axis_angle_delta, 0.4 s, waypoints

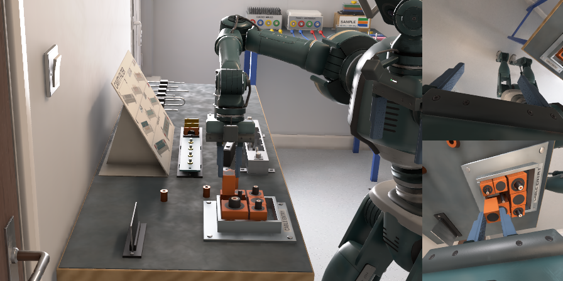R 382 -156 122, 7 19 -98, -94 34 0, 28. L 284 305 346, 0 0 -100, 0 -100 0, 110. Base. Camera 931 1109 696, -35 -87 -34, -93 36 3

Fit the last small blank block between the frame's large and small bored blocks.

right position: 0.1 -0.1 -0.5; rotation: 0.34 -0.18 -0.92 0.1; gripper: 1.8
left position: 0.0 0.0 0.0
base: 0.0 0.0 0.0
